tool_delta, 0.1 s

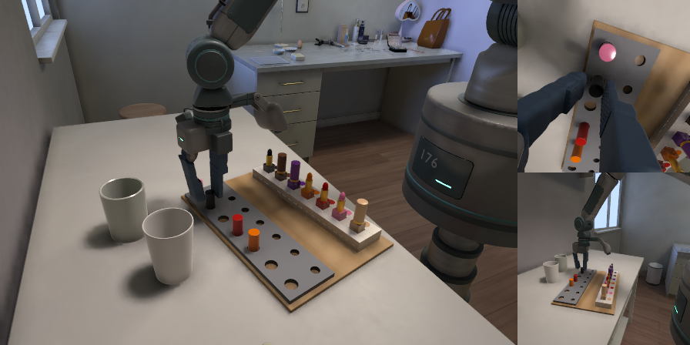R -77 369 570, 0 100 -1, 80 0 60, 25. Base. Camera 419, 1 50 87, 100 -3 0

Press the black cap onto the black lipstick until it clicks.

R500500511 B500500500
